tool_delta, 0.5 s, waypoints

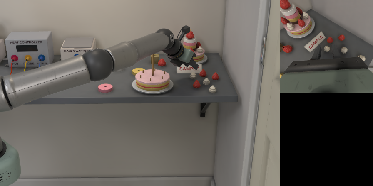R 197 671 1657, 52 67 53, 71 -1 -70, 34. Camera 733, 0 43 90, 100 1 0

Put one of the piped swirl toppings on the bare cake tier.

R476501541
